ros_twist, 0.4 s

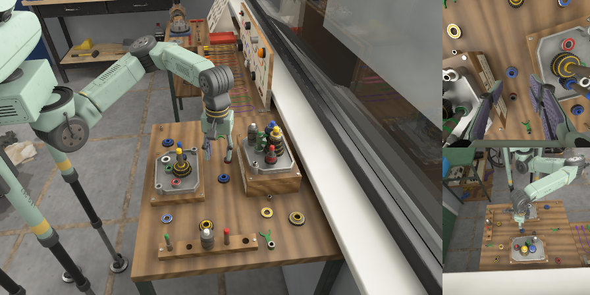R 673 -76 117, -1 0 -100, -94 34 1, 51. Base. Camera 602 -745 708, 9 76 -65, 99 -15 -3

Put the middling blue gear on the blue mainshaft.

twist: {linear: {x: 0.024, y: -0.005, z: -0.141}, angular: {x: -0.01, y: 0.00, z: 0.00}}
gripper: {position: 0.048}
cmd_vel: {linear: {x: 0.000, y: 0.000}, angular: {z: 0.000}}
